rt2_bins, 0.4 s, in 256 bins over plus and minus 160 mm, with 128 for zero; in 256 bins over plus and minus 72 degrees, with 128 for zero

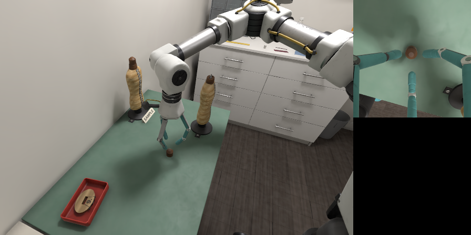R 510 -203 72, 1 0 -100, -23 -97 0, 43, tips 0 -28 200, 24 14 199, -24 14 199. Base. Camera 376 253 604, 18 -74 -65, -96 -28 5

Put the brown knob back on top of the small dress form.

0 127 129 99 128 128 128 192 128 128 128 128 128 128 128 128 128 128 128 128
